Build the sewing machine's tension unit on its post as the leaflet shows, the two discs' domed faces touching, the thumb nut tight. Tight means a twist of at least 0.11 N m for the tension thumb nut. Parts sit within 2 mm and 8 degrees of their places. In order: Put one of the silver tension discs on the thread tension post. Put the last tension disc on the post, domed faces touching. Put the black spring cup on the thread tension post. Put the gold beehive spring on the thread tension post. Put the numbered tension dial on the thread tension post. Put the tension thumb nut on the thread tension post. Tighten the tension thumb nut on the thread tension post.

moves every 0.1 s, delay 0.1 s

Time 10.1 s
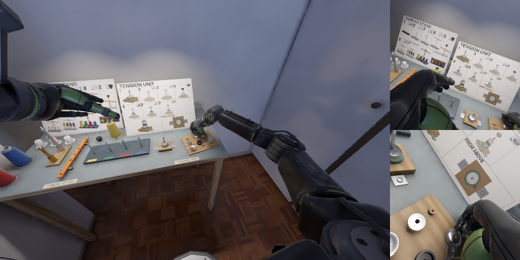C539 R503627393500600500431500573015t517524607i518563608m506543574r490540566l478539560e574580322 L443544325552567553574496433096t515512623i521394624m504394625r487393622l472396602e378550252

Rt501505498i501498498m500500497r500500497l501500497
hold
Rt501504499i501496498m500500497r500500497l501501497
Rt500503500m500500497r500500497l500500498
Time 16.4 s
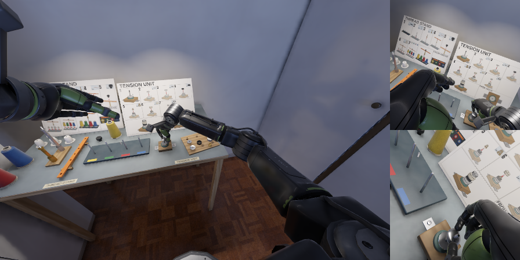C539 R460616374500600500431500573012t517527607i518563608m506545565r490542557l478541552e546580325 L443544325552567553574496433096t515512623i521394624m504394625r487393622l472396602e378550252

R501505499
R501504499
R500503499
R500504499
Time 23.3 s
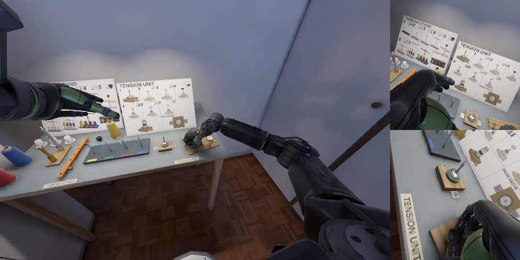C539 R497626369500600500415500552012t517527606i518564607m506543571r490540563l479539556e583583318 L443544325552567553574496433096t515512623i521394624m504394625r487393622l472396602e378550252

Rt500503499m500500497l500500498
R500501499m500500497r500500497l500501498
hold
Rm500500497r500501498l500501499
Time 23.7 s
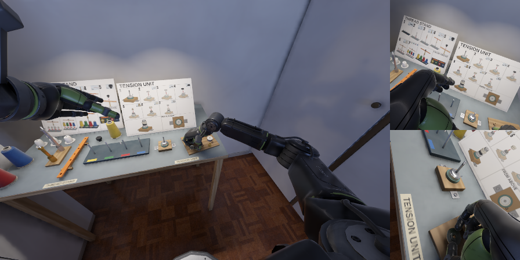C539 R497626369500600500415500552012t518527607i518564608m506543567r490540559l479540553e583583318 L443544325552567553574496433096t515512623i521394624m504394625r487393622l472396602e378550253

R500498499
R500493499m500501498r500501499l500501499
R500488499501500501500
R500485499
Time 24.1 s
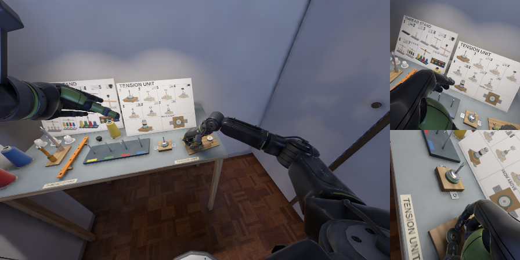C539 R497624368500600500415500552012t518528607i518564608m506544565r490541558l478541552e583582318 L443544325552567553574496433096t515512623i521394624m504394625r487393622l472396602e378550252

R498482499502501504500r499501499
R494478500505502508500
R488477501507504510500e505498498
R480476501508505512500e501500499
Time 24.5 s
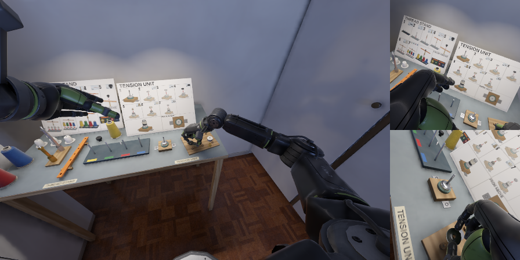C539 R494616369492600505416490554012t518528607i518564608m506544564r490542557l478541552e585581317 L443544325552567553574496433096t515512623i521394624m504394625r487393622l472396602e378550252

R473476502509506513500
R468477502510507513500
R464480503506508507500
R462483505498508497500
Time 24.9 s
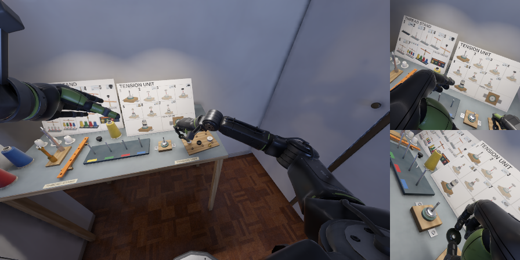C539 R480606371475595520427469560012t518528607i518564608m506544564r490542557l478541552e579584319 L443544325552567553574496433096t515512623i521394624m504394625r487393622l472396602e377550252

R460486507492508490500
R460491507489507488500
R466500505489506488500
R474510504490504489500
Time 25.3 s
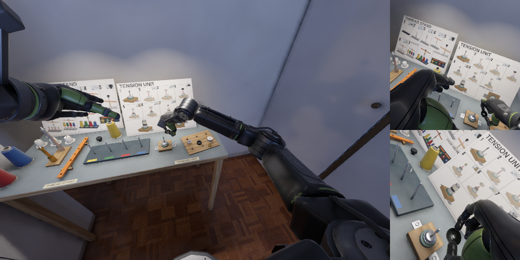C539 R464603373493600507430490571012t518528607i518565608m506544564r490542557l478541552e555577326 L443544325552567553574496433096t515512623i521394624m504394625r487393622l472396602e378550252

R484515502493503492500
R494514500
R501509499
R503505499
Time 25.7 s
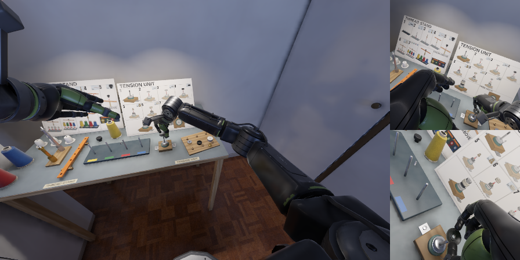C539 R460609374500600500432500573012t518528607i518565608m506544564r490542557l478541552e546576326 L443544325552567553574496433096t515512623i521394624m504394625r487393622l472396602e378550252

hold
hold
hold
R501500499
R502501499
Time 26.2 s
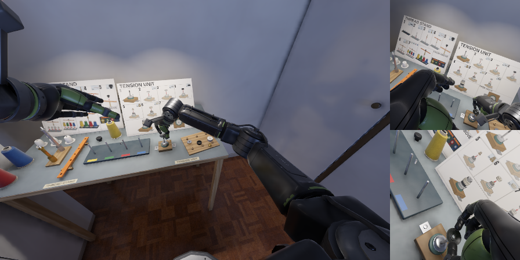C539 R460610374500600500432500573012t518528607i518565608m506544564r490542557l478541552e546577326 L443544325552567553574496433096t515512623i521394624m504394625r487393622l472396602e378550252

R502503500
R502504500
R501504499
R501504499
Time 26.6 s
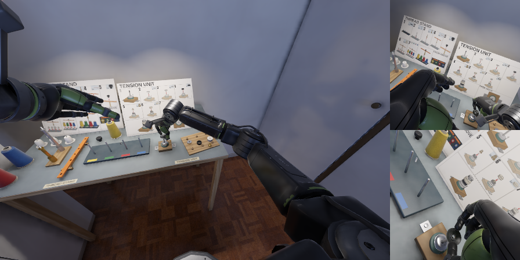C539 R460611374500600501432499573012t518528607i518565608m506544564r490542557l478541552e546578326 L443544325552567553574496433096t515512623i521394624m504394625r487393622l472396602e378550252

R501506499
R501508499
R501499500
hold
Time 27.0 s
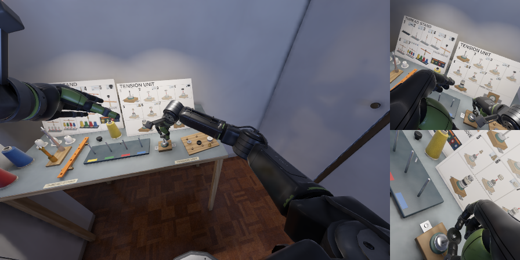C539 R460612374500600501432499573012t518528606i518565608m506544564r490542557l478541552e546578326 L443544325552567553574496433096t515512623i521394624m504394625r487393622l472396602e378550253

hold
hold
hold
hold
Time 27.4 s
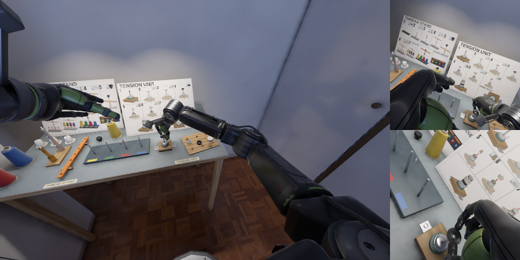C539 R460611374500600501432499573012t518528606i518565608m506544564r490542557l478541552e546578326 L443544325552567553574496433096t515512623i521394624m504394625r487393622l472396602e378550252

R501492498
R501486498
R501488499
hold
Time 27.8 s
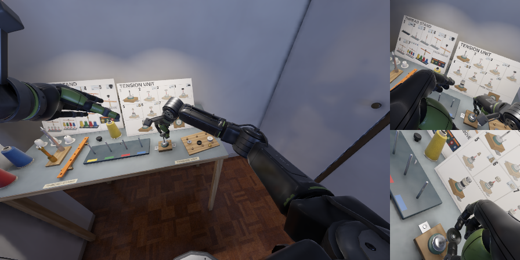C539 R460608374500600500432500573012t518528607i518565608m506544564r490542557l478541552e546576326 L443544325552567553574496433096t515512623i521394624m504394625r487393622l472396602e378550252

R501498500
R501498500
hold
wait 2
R502498499
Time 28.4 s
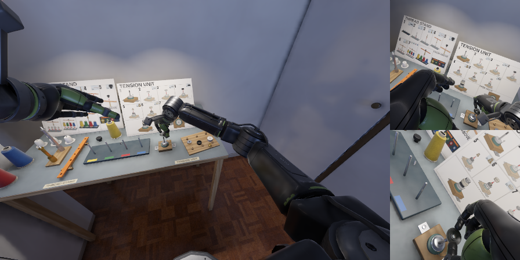C539 R460608374500600500432500573012t518528607i518565608m506544564r490542557l478541552e546576326 L443544325552567553574496433096t515512623i521394624m504394625r487393622l472396602e378550252

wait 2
R501499499
hold
R501500499
R501502499
R501504499
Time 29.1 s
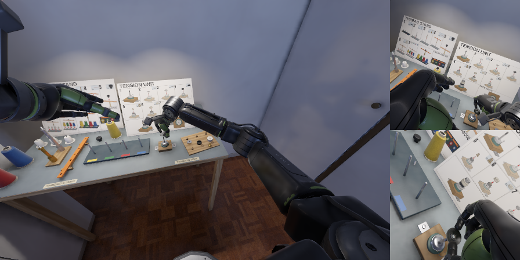C539 R460608374500600500432500573012t518528607i518565608m506544564r490542557l478541552e547576326 L443544325552567553574496433096t515512623i521394624m504394625r487393622l472396602e378550252

R501505499
R501505499
R501504499
R501504499
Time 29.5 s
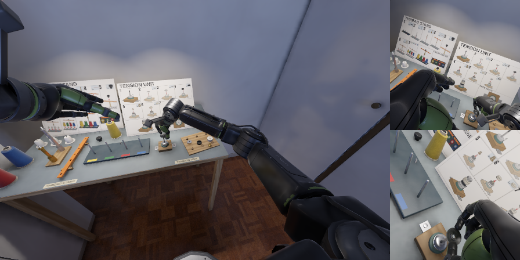C539 R460611374500600500432500573012t518528607i518565608m506544564r490542557l478541552e547578326 L443544325552567553574496433096t515512623i521394624m504394625r487393622l472396602e378550252

R501505499
R501505499
R501504499
R501504499
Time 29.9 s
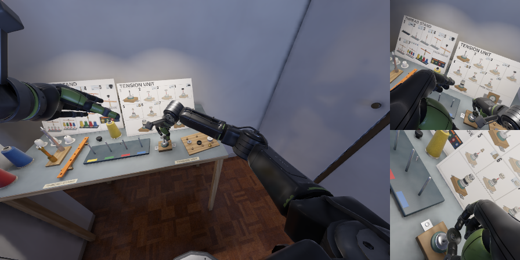C539 R460613374500600501432500573012t518528607i518565608m506544564r490542557l478541552e547579326 L443544325552567553574496433096t515512623i521394624m504394625r487393622l472396602e378550252

R501505499
R501505499
R501504499
R501504499
